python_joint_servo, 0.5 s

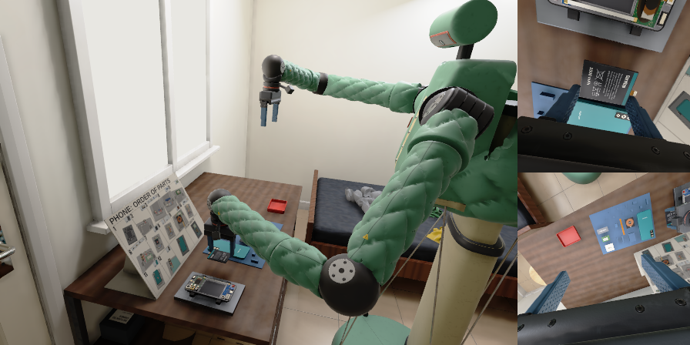R joints 93 22 -82 106 -86 98 -95, 681 81 504, 0 0 -100, 0 100 0, 110. L joints 26 53 -40 101 60 -85 -51, 700 413 76, 1 -8 -100, 99 13 0, 71. Torso joints 827. Camera 262 1160 720, 36 -86 -36, -91 -41 6
right.servo_j([1.615, 0.384, -1.427, 1.851, -1.493, 1.712, -1.666])
right.gripper.move(0.110)
left.servo_j([0.461, 0.931, -0.700, 1.755, 1.049, -1.488, -0.889])
left.gripper.move(0.071)
torso.move(0.827)

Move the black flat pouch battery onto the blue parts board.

right.servo_j([1.616, 0.383, -1.427, 1.851, -1.493, 1.712, -1.665])
left.servo_j([0.553, 0.765, -0.774, 1.711, 0.960, -1.557, -0.813])
left.gripper.move(0.055)
